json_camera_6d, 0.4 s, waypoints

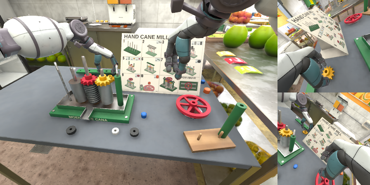R 124 -75 412, 0 81 59, -14 -58 80, 31, tips 22 32 153, 34 84 155, 9 84 154. L -191 -129 741, 0 81 59, -94 20 -28, 43, tips 22 -26 154, 33 -89 155, 9 -90 154. Base. Head 7 36. Camera 396, 0 -81 -59
{"right": {"position": [0.124, -0.075, 0.412], "rotation": [-0.991, 0.081, -0.110, -0.137, -0.585, 0.800], "gripper": 0.031, "thumb": [0.022, 0.032, 0.153], "index": [0.034, 0.084, 0.155], "middle": [0.009, 0.084, 0.154]}, "left": {"position": [-0.191, -0.129, 0.741], "rotation": [0.341, 0.551, -0.761, -0.940, 0.198, -0.278], "gripper": 0.043, "thumb": [0.022, -0.026, 0.154], "index": [0.033, -0.089, 0.155], "middle": [0.009, -0.090, 0.154]}, "base": [0.000, 0.000, 0.000], "head": [0.131, 0.628]}

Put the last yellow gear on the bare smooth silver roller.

{"right": {"position": [0.123, -0.076, 0.411], "rotation": [-0.991, 0.081, -0.108, -0.135, -0.585, 0.800], "gripper": 0.032, "thumb": [0.022, 0.032, 0.153], "index": [0.034, 0.084, 0.155], "middle": [0.009, 0.084, 0.154]}, "left": {"position": [-0.184, -0.129, 0.746], "rotation": [0.318, 0.564, -0.762, -0.948, 0.187, -0.258], "gripper": 0.042, "thumb": [0.022, -0.027, 0.153], "index": [0.033, -0.090, 0.155], "middle": [0.009, -0.089, 0.154]}, "base": [0.000, 0.000, 0.000], "head": [0.134, 0.628]}
